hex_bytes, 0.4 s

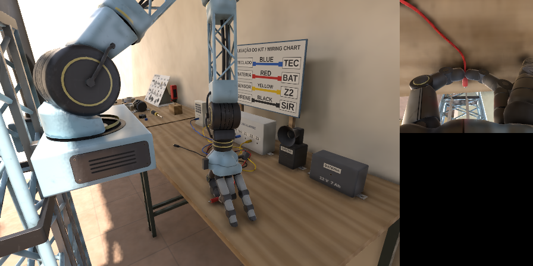R 44 449 604, -6 100 -8, 42 -5 -90, 0, tips 0 -15 156, 30 121 160, 0 8 158, -30 121 160. Camera 451, -2 34 94, 100 5 0

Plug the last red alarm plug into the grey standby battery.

7FC7F779E800800800FFF8008128058007978548007F881B80078E856
